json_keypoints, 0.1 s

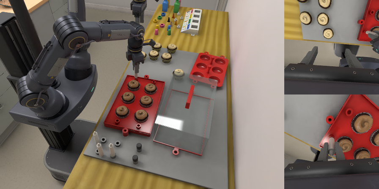R 416 136 110, 0 1 -100, 61 -80 -1, 17. L 383 335 261, 0 0 -100, 0 -100 0, 75. Base. Camera 665 -670 800, -18 67 -72, 97 26 0
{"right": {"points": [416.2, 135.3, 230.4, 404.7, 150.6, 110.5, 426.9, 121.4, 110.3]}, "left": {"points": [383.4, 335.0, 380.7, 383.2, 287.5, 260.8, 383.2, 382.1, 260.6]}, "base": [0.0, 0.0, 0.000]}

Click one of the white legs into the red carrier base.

{"right": {"points": [415.4, 135.2, 225.5, 408.9, 144.0, 105.5, 421.0, 128.1, 105.4]}, "left": {"points": [383.4, 334.8, 380.8, 383.1, 287.3, 260.8, 383.2, 381.9, 260.7]}, "base": [-0.1, 0.0, 0.000]}
